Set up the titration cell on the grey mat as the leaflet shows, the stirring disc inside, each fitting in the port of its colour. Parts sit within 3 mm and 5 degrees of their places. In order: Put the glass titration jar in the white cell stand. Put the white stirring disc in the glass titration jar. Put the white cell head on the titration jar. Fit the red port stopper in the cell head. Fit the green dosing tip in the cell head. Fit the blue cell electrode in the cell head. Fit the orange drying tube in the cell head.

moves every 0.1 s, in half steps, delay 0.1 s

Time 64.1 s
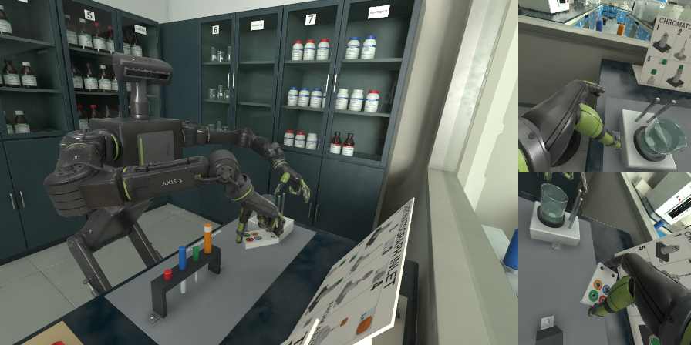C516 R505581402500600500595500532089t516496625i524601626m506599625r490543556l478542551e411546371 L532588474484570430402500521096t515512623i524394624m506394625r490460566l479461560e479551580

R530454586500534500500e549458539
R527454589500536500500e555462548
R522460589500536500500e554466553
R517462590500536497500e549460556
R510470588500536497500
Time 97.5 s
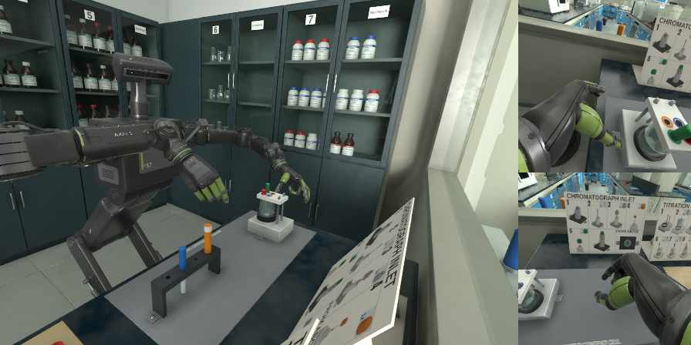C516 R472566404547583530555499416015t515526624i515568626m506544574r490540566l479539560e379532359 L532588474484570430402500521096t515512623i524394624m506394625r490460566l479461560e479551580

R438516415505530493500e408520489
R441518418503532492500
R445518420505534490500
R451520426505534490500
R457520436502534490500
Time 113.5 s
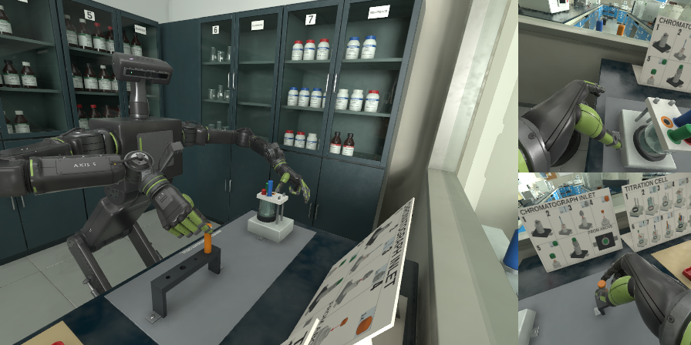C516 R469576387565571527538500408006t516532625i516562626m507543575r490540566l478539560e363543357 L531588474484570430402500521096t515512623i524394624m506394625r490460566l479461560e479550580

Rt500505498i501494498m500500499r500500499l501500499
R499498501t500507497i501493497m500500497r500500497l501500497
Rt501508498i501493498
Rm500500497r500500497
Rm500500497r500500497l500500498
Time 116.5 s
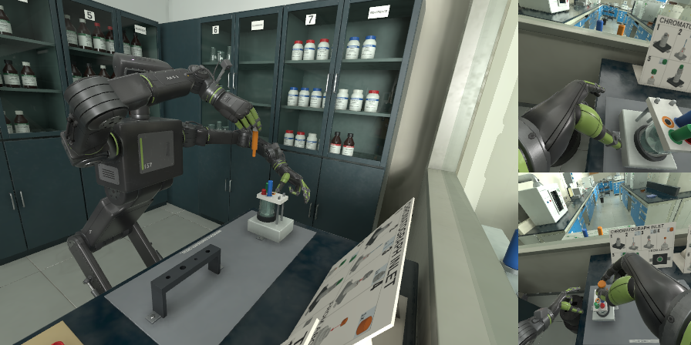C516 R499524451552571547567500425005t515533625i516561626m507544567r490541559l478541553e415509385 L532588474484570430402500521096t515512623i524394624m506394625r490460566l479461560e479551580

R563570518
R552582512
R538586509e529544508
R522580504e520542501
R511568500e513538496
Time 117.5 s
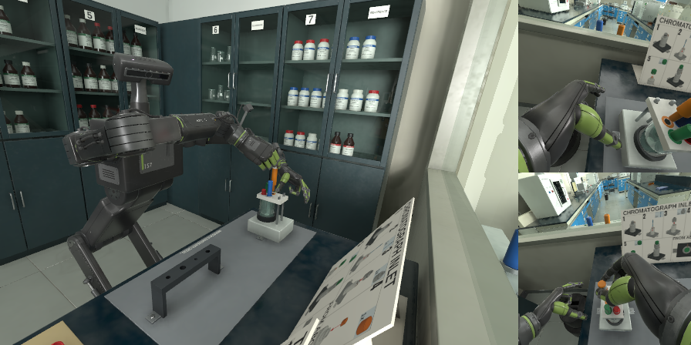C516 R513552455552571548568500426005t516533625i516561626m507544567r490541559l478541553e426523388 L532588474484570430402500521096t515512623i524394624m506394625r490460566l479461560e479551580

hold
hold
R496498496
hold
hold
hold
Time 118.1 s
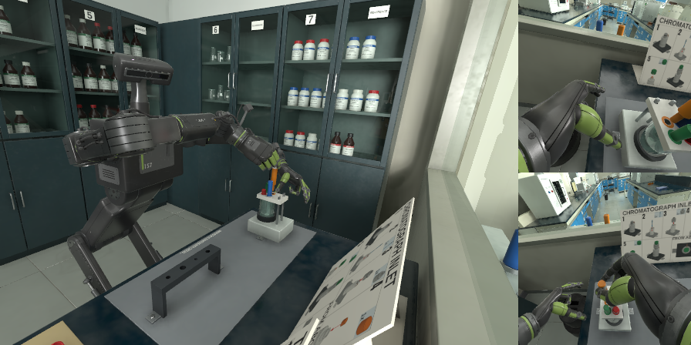C516 R513552455552571548568500426005t516533625i516561626m507544567r490541559l478541553e426523388 L532588474484570430402500521096t515512623i524394624m506394625r490460566l479461560e479551580

R497498497
R499500496
R502504496
R500508497
R496510498
R496510498
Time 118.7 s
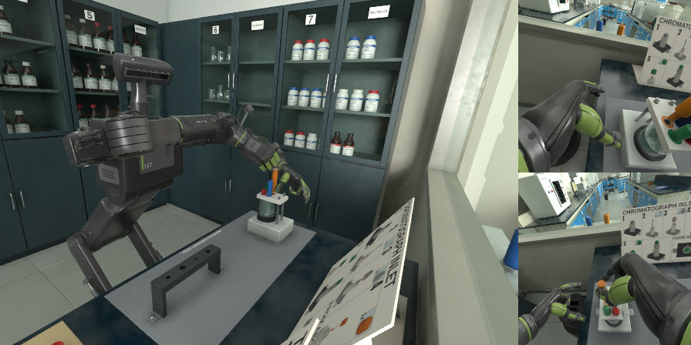C516 R513554454552571548568500426005t516533625i516561626m507544567r490541559l478541553e426525388 L532588474484570430402500521096t515512623i524394624m506394625r490460566l479461560e479551580

R496510498
R497510500
R497508500
R497508500
R496508501
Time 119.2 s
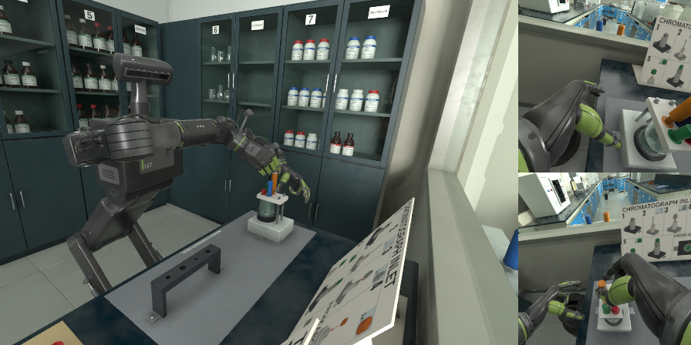C516 R513557454552571548568500426005t516533625i516561626m507544567r490541559l478541553e426526387 L532588474484570430402500521096t515512623i524394624m506394625r490460566l479461560e479551580

R496508501
R494508500
R494508500t500507498
R496508501
R496510501
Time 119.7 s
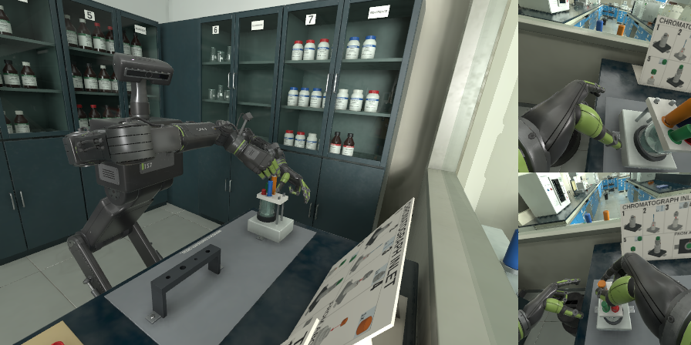C516 R513560455552571548567500426005t516533624i516561626m507544567r490541559l478541553e427528387 L532588474484570430402500521096t515512623i524394624m506394625r490460566l479461560e479551580

R496506501
hold
hold
R499498499
hold
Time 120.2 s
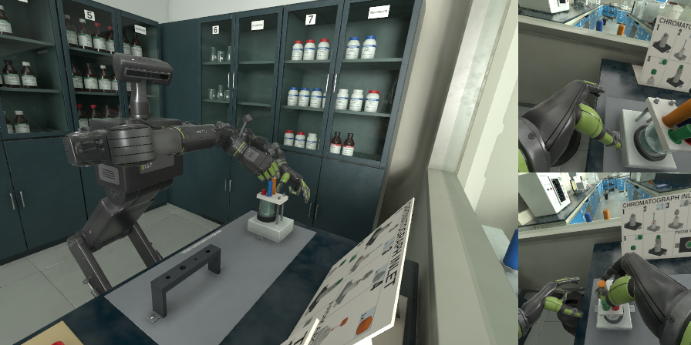C516 R513561455552571548568500426005t516533624i516561626m507544567r490541559l478541553e427529387 L532588474484570430402500521096t515512623i524394624m506394625r490460566l479461560e479551580

hold
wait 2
R496498498t500505499i501495499
Rt500501500i500498500
Rt500499500i500501500
Rt500497500i499503500
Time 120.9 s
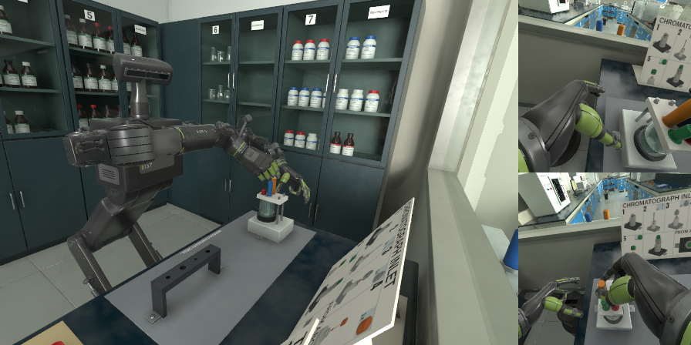C516 R512561455552571548568500426007t516531625i516562626m507544566r490541559l478541553e427529387 L532588474484570430402500521096t515512623i524394624m506394625r490460566l479461560e479551580

Rt500495500i500506500
R497498500t499493499i499507499m500499503r500500502l500500502
Rt500496500i500504500m500498504r500500504
Rt500498500
R494492497m499500502r500501503l500500502 L498496504
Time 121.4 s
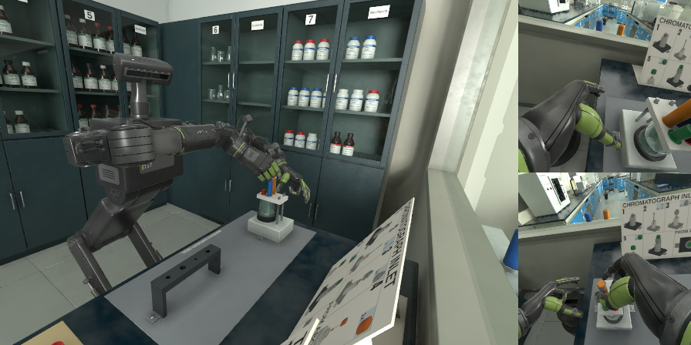C516 R513561455552571548567500426015t515525624i515569626m507542570r490541562l478540555e427529387 L532588474484570430402500521096t515512623i524394624m506394625r490460566l479461560e479551580

R483474491m499500502r500500502 L507488526
R465460480r500500502l500500502 L517482545
R441462465m500500502 L518478552
R421474453m500501502r500499501l500500501e441488445 L515482546
R413484447r500499501e432490443 L509488524
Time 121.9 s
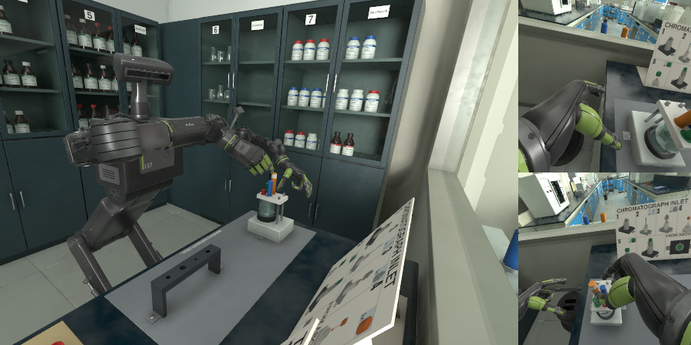C516 R501554448553571548567500426015t516525625i515569626m506542572r490541565l478540558e418525379 L536584485485570430402500521096t515512623i524394624m506394625r490460566l479461560e475549585

R417492448l500499501e431500446
R431494457m500501501r500500501l501499502e441500459
R452494471m500501501
R474496486
hold
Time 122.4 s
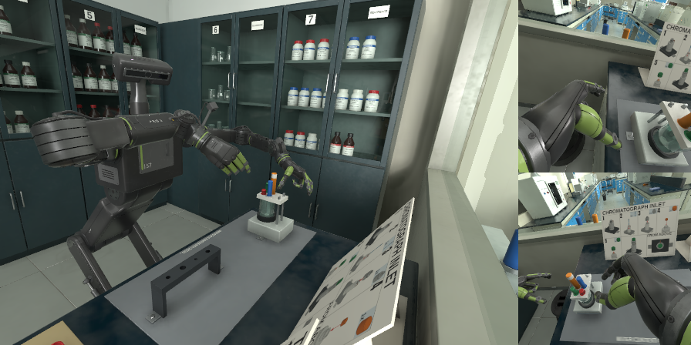C516 R486552438552571548567500426015t516525625i515569626m506543574r490541566l479539560e404525369 L536584486484570430402500522096t515512623i524394624m506394625r490460566l479461560e474549586

hold
L497498500
hold
hold
hold
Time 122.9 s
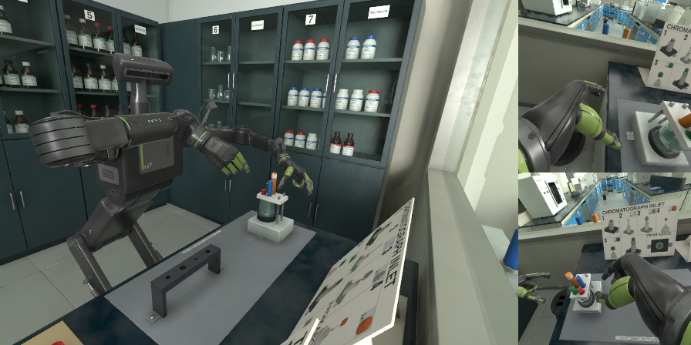C516 R486552438552571548568500426015t516525625i515568626m506543574r490541566l479539560e404525369 L536584486484570430402500522096t515512623i524394624m506394625r490460566l479461560e474549586

hold
hold
hold
hold
hold
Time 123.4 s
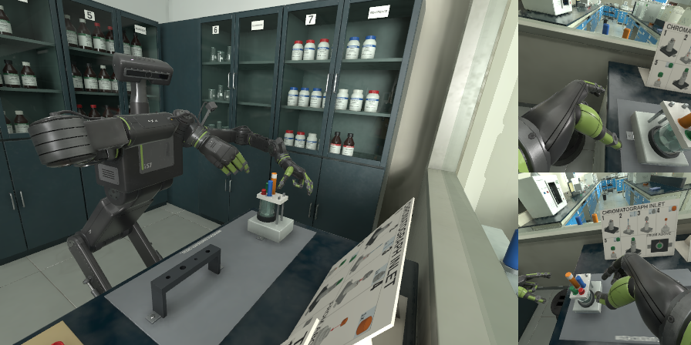C516 R486552438552571548568500426015t516525625i515568626m506543574r490541566l479539560e404525369 L536584486484570430402500522096t515512623i524394624m506394625r490460566l479461560e474549586

done
